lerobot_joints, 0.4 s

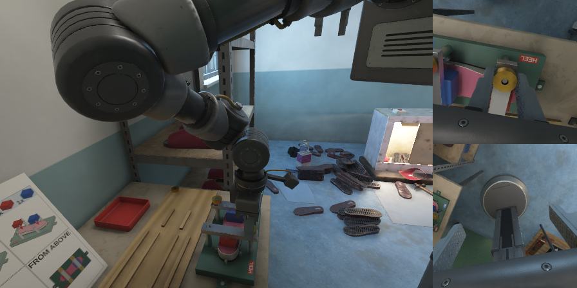R joints 154 7 -129 125 -32 39 -154, 377 -88 537, 0 0 -100, 0 -100 0, 110. L joints 30 73 -89 132 -49 -47 -6, 180 387 100, 0 0 -100, -69 72 0, 28. Torso joints 941. Base. Camera -138 632 488, 82 -43 -38, -48 -87 -6
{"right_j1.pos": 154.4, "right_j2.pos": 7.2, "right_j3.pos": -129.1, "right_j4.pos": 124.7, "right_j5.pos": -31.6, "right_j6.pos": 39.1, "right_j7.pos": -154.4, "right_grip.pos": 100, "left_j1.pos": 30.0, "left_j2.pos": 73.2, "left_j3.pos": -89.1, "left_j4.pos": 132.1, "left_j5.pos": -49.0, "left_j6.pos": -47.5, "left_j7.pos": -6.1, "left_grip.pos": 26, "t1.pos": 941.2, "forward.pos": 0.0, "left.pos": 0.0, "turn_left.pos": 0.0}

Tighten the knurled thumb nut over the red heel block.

{"right_j1.pos": 154.4, "right_j2.pos": 7.2, "right_j3.pos": -129.1, "right_j4.pos": 124.6, "right_j5.pos": -31.6, "right_j6.pos": 39.1, "right_j7.pos": -154.4, "right_grip.pos": 100, "left_j1.pos": 28.5, "left_j2.pos": 73.4, "left_j3.pos": -87.5, "left_j4.pos": 131.9, "left_j5.pos": -48.7, "left_j6.pos": -47.4, "left_j7.pos": -63.4, "left_grip.pos": 17, "t1.pos": 941.2, "forward.pos": 0.0, "left.pos": 0.0, "turn_left.pos": 0.0}
